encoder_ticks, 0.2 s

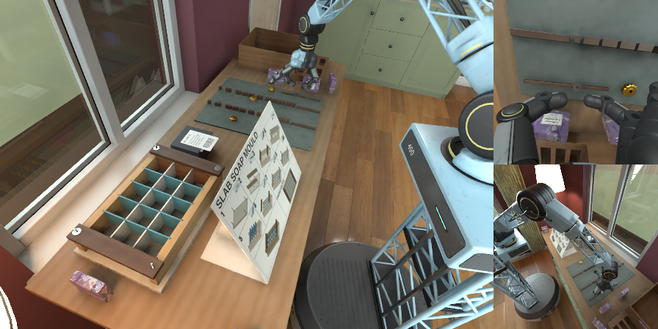R joints 66 57 5 82 -6 41 -51, 411 -695 63, 0 0 -100, 99 -15 0, 25, tips 0 -26 158, 30 125 157, 0 23 160, -30 122 160. Torso joints 604. Base. Camera 549 500 726, 4 -70 -72, -99 -12 6
2800,2699,2100,2978,1984,2519,1469,25,0,-26,158,30,125,157,0,23,160,-30,122,160,604,0,0,2048

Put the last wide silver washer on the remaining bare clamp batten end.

2796,2708,2095,2980,1984,2503,1477,25,0,-26,157,30,125,157,0,24,160,-30,125,156,604,0,0,2048
